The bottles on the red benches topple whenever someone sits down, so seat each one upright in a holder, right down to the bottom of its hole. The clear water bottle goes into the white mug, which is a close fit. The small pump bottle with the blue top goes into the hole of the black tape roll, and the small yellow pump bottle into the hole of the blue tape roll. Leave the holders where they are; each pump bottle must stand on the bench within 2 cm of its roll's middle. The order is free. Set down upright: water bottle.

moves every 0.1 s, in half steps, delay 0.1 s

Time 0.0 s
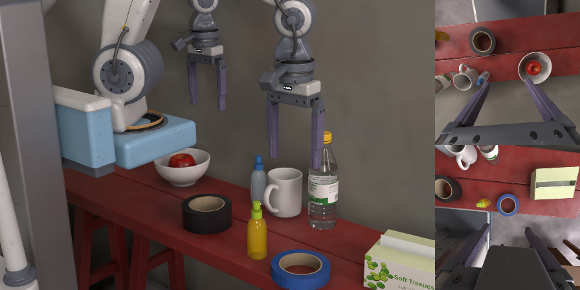C518 R532594504500600500573500431080e485475516 L492596606500600500427500568080e437485595

hold
L510506496
L526516487500498500500
L545528481500480500500
L558536474500456500500
L566542472500434500500
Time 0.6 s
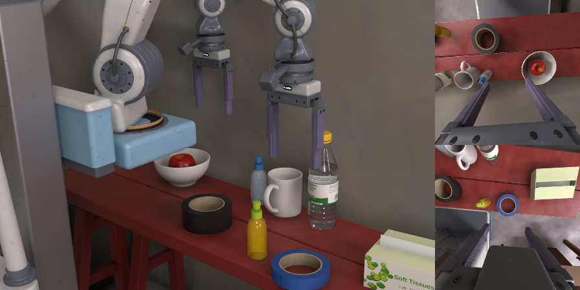C518 R532594504500600500573500431080e485475516 L497598604500600500423500564080e441487594

L569544469500422500470
L572544469500418500500
L572544469499418499500
L569544469500420497500
L565544473500422497500
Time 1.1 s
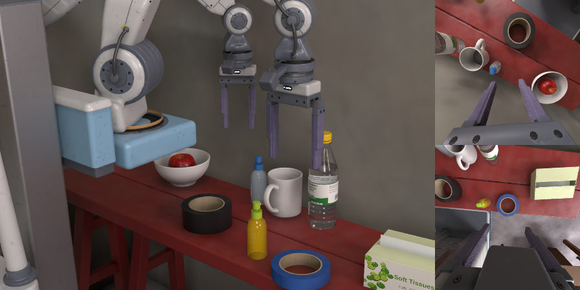C518 R532594504500600500573500431080e485475516 L512608597499600500401499513050e453498592

L553544475501436499500
L539542483500454500500
L525532488500474500500
L513520496
hold
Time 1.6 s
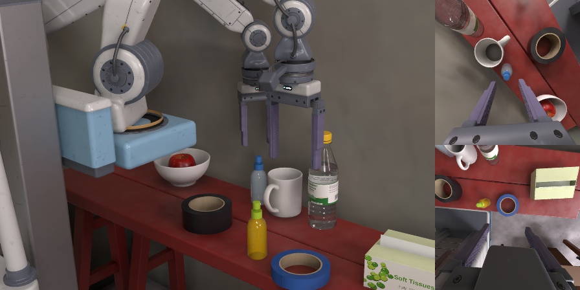C518 R532594504500600500573500431080e485475516 L521616593499600500403499476050e462509590

L503502500
hold
hold
L500516500
L500534500
L500556500
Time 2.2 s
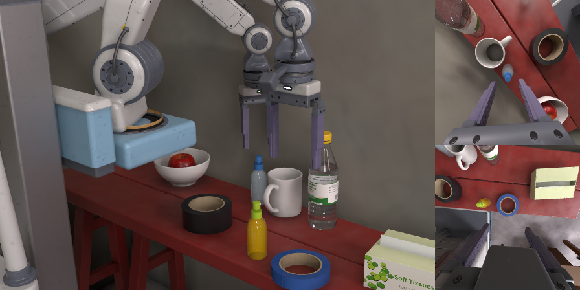C518 R532594504500600500573500431080e485475516 L522618593500600500403500475050e462510589

L500566500
L500562500
L499550501
L500530500
L500514500
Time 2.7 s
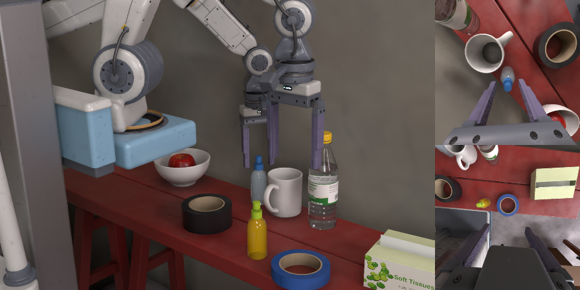C518 R532594504500600500573500431080e485475516 L522630593500600500403500476050e466518590

hold
hold
hold
L500500500500500500466
hold
hold
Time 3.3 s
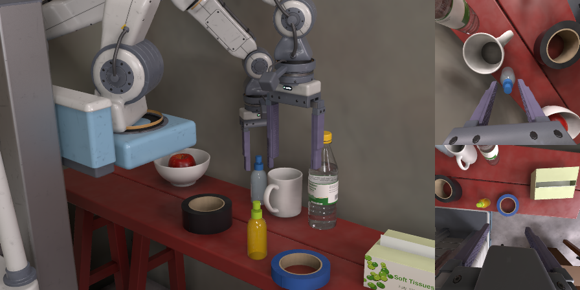C518 R532594504500600500573500431080e485475516 L522631593500600500403500476030e467519590

hold
L499488499
L496468498500500500494
L488442490
L470422476
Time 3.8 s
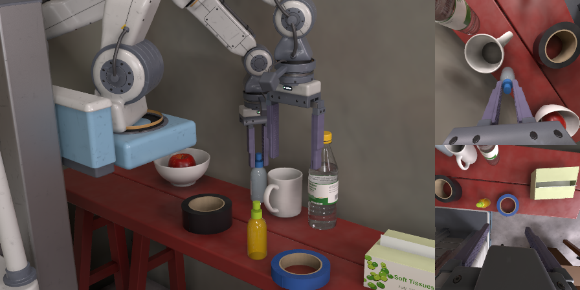C518 R532594504500600500573500431080e485475516 L521628593500600500403500476021e466517590

L451420458
L428434442
L414456430
L406474424
L406488424
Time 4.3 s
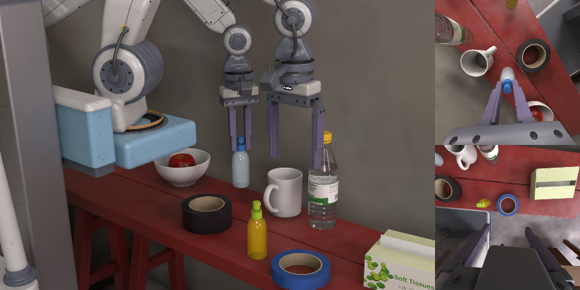C518 R532594504500600500573500431080e485475516 L509615582500600500403500476021e457502584

L408494427
L422500439
L440506452
L460508469
L479506484
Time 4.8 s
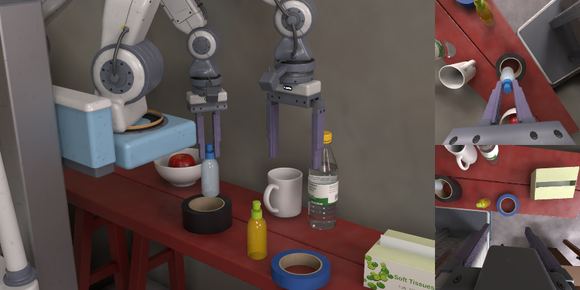C518 R532594504500600500573500431080e485475516 L492615569500600500403500476021e448493577

hold
hold
hold
L500528500
L500554500
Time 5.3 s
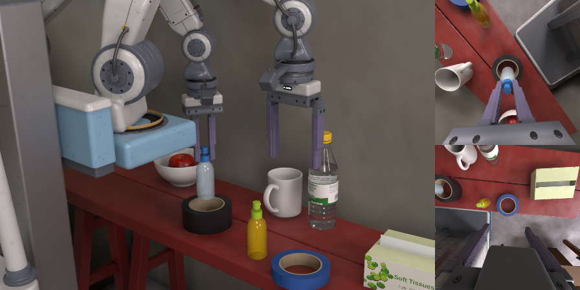C518 R532594504500600500573500431080e485475516 L490615568500600500403500476021e447492575

L500576500
L500576500
L500562500
L500542500
hold
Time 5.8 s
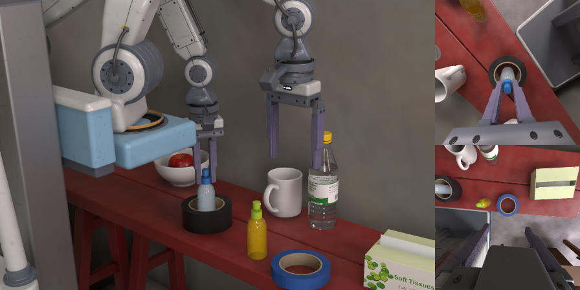C518 R532594504500600500573500431080e485475516 L490629568500600500403500476021e455501574

hold
L499502499
hold
hold
hold
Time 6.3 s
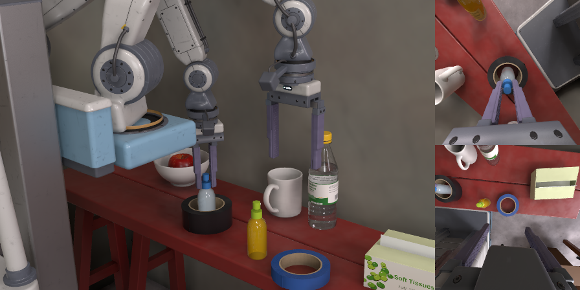C518 R532594504500600500573500431080e485475516 L490631568500600500403500475021e456503574

L500500500500500500529
hold
hold
hold
R495504507 L500490500
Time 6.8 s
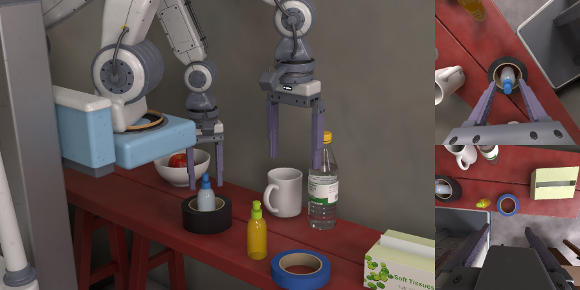C518 R532594504500600500573500431080e485475516 L490631568500600500403500476050e456503574

R488516519 L499472501
R476530539497500503500 L494444505
R462546556490500509500 L488418511
R452558569484500515470 L476406522
R447564576481500518500 L464410535
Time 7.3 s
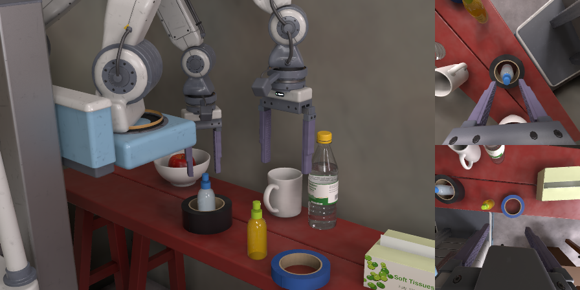C518 R527599511497600497573500431076e486475518 L489621569500600500403500475050e452497575

R447566576481500518500 L459424541
R450564570481500518500 L459442538
R458560558485500514500 L469462528
R470552541490500509500 L482480516
R480538526
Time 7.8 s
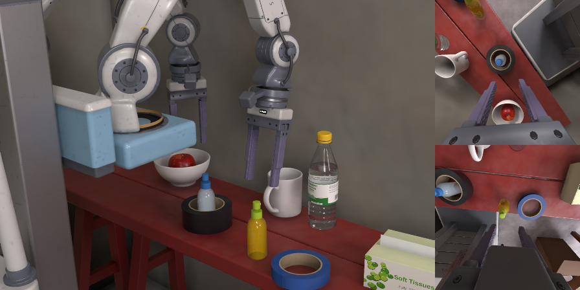C518 R517613526485597483573500432050e500481530 L482608576500600500403500475050e439485580

R491522514
hold
hold
hold
hold
R501516499
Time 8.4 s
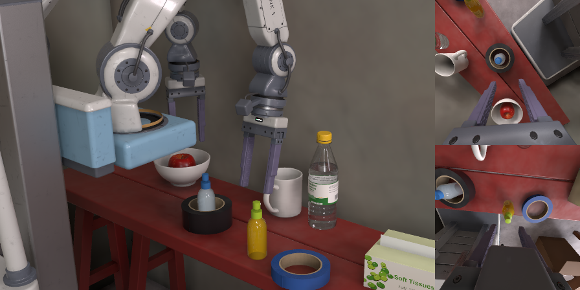C518 R516616528484597482573500432050e504485534 L481607577500600500403500475050e438485581

R501534499
R501556499
R500566500
R500562500
R500550500500500500500
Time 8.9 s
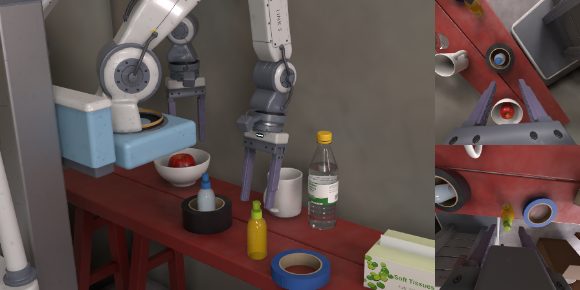C518 R516626528483597482573500432050e512491536 L481607576500600500403500475050e438485581

R501530501
hold
R500504500
hold
hold
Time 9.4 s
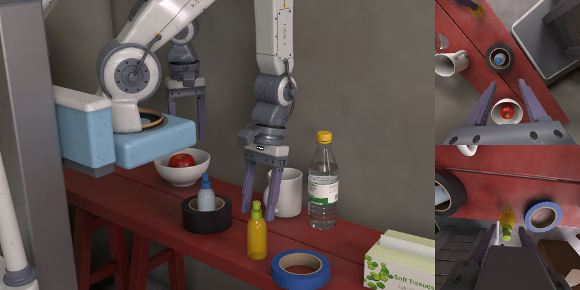C518 R516631528483597482573500432050e517496537 L481607576500600500403500475050e438485581

hold
R500500500500500500466
hold
hold
hold
R501488499
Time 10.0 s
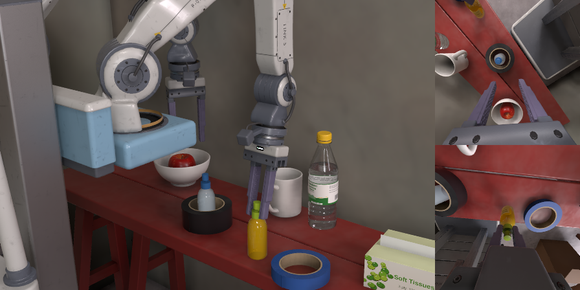C518 R516631528483597482573500432021e517496537 L481607576500600500403500475050e438485581

R507464493500500500494
R525446474
R550442448
R573452425
R584466415
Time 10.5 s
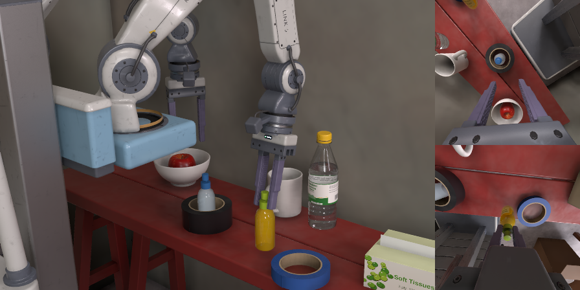C518 R521623523483597482573500432021e513491532 L481607576500600500403500476050e438485581

R579482420
R562498435
R542506457
hold
hold
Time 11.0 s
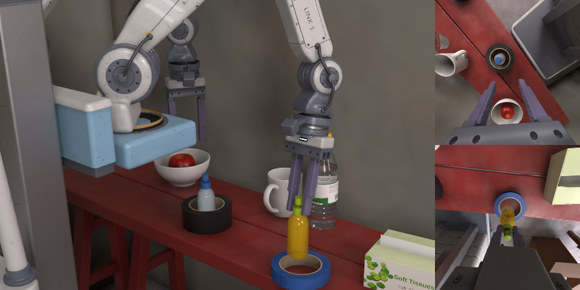C518 R535621509483597482573500432021e515492521 L481607576500600500403500475050e438485581

hold
hold
hold
R500518500
R500536500
R500548500
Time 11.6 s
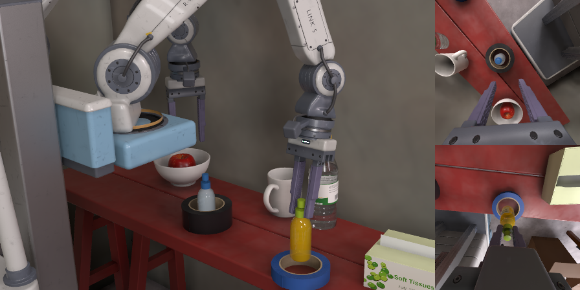C518 R535622508483597482573500432021e516493520 L481607576500600500403500475050e438485581

R500546500
R500536500
R500526500
hold
hold
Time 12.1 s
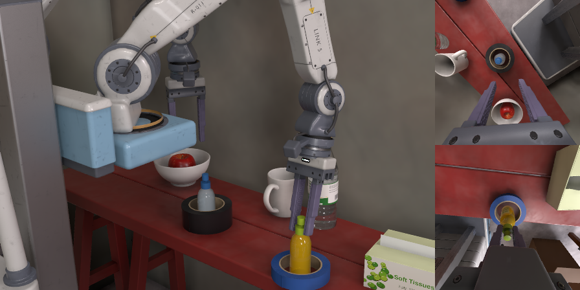C518 R535631508483597482573500432021e522499520 L481607576500600500403500475050e438485581

hold
R500500500500500500529
hold
hold
hold
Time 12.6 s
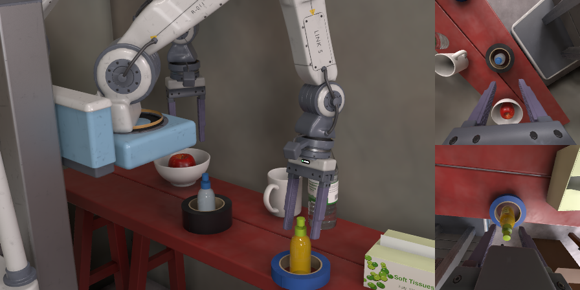C518 R535631508483597482573500432050e522500520 L481607576500600500403500475050e438485581

R500496500500500500510
R500476503
R502448509501500499500
R510416526504500496500
R518394546507500493500
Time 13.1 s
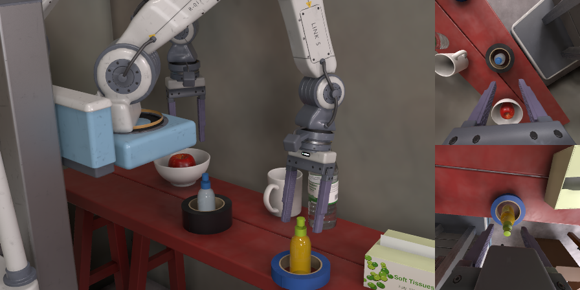C518 R535626509484597482573500432060e520497521 L481607576500600500403500475050e438485581

R527394573510500491500
R534404596513500491500
R540420615513500491500
R543432624513500491500
R544438628513500491500
